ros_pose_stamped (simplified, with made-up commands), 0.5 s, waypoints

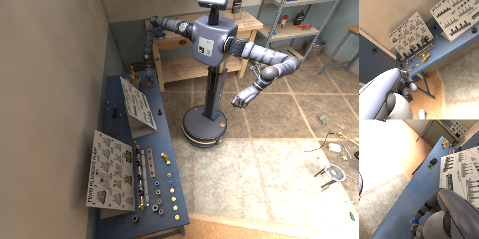R 355 -395 859, 0 0 -100, 56 83 0, 3, tips 15 34 124, 16 58 125, 7 45 63, -10 43 56, -22 42 51. L 419 460 1154, 0 0 -100, -88 48 0, 23, tips 17 -21 106, 16 -73 108, 6 -44 74, -10 -40 66, -21 -39 60. Base. Camera 1127 666 1860, -46 -44 -77, -66 75 -4
right_pose: {position: {x: 0.3549, y: -0.3945, z: 0.8592}, orientation: {x: 0.293, y: 0.956, z: -0.001, w: 0.001}}
right_gripper: {position: 0.0026}
right_thumb: {thumb_x: 0.0152, thumb_y: 0.0339, thumb_z: 0.1240}
right_index: {index_x: 0.0159, index_y: 0.0576, index_z: 0.1250}
right_middle: {middle_x: 0.0067, middle_y: 0.0453, middle_z: 0.0629}
right_ring: {ring_x: -0.0100, ring_y: 0.0431, ring_z: 0.0555}
right_little: {little_x: -0.0217, little_y: 0.0416, little_z: 0.0508}
left_pose: {position: {x: 0.4189, y: 0.4603, z: 1.1539}, orientation: {x: -0.512, y: 0.859, z: -0.002, w: 0.001}}
left_gripper: {position: 0.0228}
left_thumb: {thumb_x: 0.0168, thumb_y: -0.0206, thumb_z: 0.1063}
left_index: {index_x: 0.0164, index_y: -0.0732, index_z: 0.1079}
left_middle: {middle_x: 0.0064, middle_y: -0.0437, middle_z: 0.0738}
left_ring: {ring_x: -0.0098, ring_y: -0.0404, ring_z: 0.0660}
left_little: {little_x: -0.0211, little_y: -0.0388, little_z: 0.0599}
base: {forward: 0.0000, left: 0.0000, turn_left: 0.000}

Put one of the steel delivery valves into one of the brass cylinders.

right_pose: {position: {x: 0.3822, y: -0.4562, z: 0.9352}, orientation: {x: 0.428, y: 0.904, z: -0.001, w: 0.004}}
right_gripper: {position: 0.0000}
right_thumb: {thumb_x: 0.0161, thumb_y: 0.0434, thumb_z: 0.1212}
right_index: {index_x: 0.0176, index_y: 0.0488, index_z: 0.1219}
right_middle: {middle_x: 0.0066, middle_y: 0.0448, middle_z: 0.0630}
right_ring: {ring_x: -0.0103, ring_y: 0.0427, ring_z: 0.0556}
right_little: {little_x: -0.0209, little_y: 0.0408, little_z: 0.0515}
left_pose: {position: {x: 0.4188, y: 0.4603, z: 1.1540}, orientation: {x: -0.512, y: 0.859, z: -0.002, w: 0.001}}
left_gripper: {position: 0.0229}
left_thumb: {thumb_x: 0.0169, thumb_y: -0.0207, thumb_z: 0.1063}
left_index: {index_x: 0.0163, index_y: -0.0727, index_z: 0.1076}
left_ring: {ring_x: -0.0098, ring_y: -0.0404, ring_z: 0.0657}
left_little: {little_x: -0.0209, little_y: -0.0387, little_z: 0.0599}
base: {forward: 0.0001, left: -0.0001, turn_left: 0.000}
